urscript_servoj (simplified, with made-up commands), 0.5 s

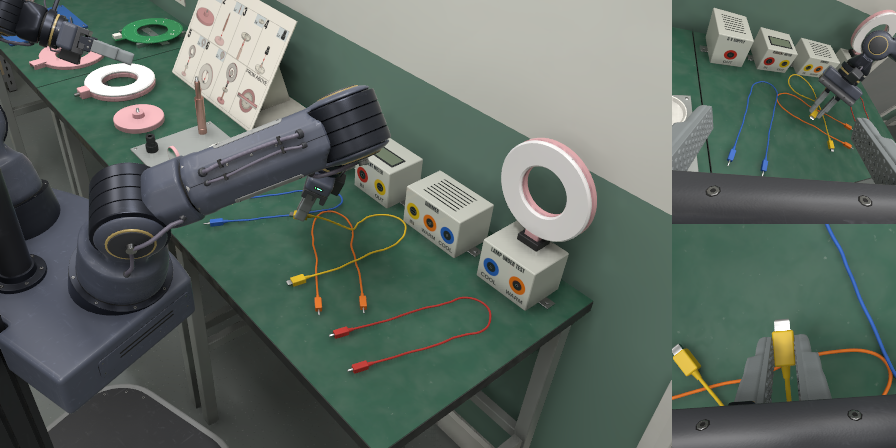R joints 41 53 43 95 -40 60 -98, 451 -216 88, -17 34 -92, 89 45 0, 16. L joints -4 -10 -18 138 68 41 84, 372 143 344, 58 -70 -41, -57 -72 40, 110. Torso joints 532. Base. Camera -419 -875 934, 65 43 -63, 57 -82 2
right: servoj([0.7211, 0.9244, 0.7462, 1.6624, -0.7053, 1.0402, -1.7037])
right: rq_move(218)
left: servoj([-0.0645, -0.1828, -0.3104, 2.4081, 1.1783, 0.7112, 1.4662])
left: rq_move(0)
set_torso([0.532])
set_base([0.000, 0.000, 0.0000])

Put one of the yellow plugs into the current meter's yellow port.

right: servoj([0.7258, 0.8286, 0.6565, 1.7103, -0.5998, 0.7591, -1.2420])
right: rq_move(255)
left: servoj([-0.0646, -0.1834, -0.3098, 2.4075, 1.1775, 0.7108, 1.4680])
set_base([0.000, 0.000, -0.0001])
